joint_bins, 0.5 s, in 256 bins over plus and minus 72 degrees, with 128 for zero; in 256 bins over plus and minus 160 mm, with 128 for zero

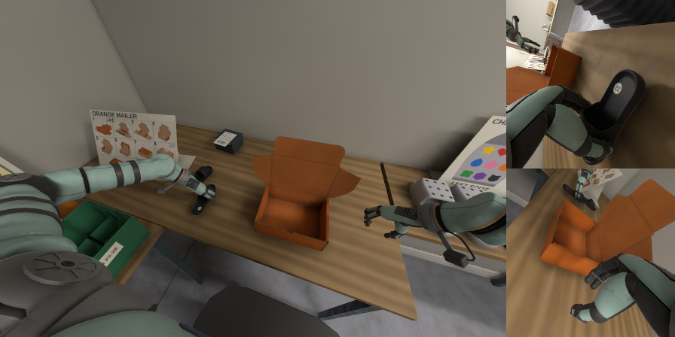R joints 119 69 -146 117 0 9 88, 420 -218 963, -1 0 -100, 47 88 0, 36, tips 13 15 104, 18 63 105, 3 64 105. L joints 30 80 -52 94 139 -51 -95, 424 359 859, 34 -2 -94, 8 100 0, 46, tips 13 -6 105, 17 -65 105, 3 -66 105. Torso joints 294. Base. Camera 111 29 1425, 65 25 -72, 33 -94 -2

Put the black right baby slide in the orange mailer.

128 128 128 128 128 128 128 114 128 128 128 128 128 128 128 128 128 147 129 120 153 98 140 173 85 127 125 127 128 130 127 128 130 128 128 128 128 128
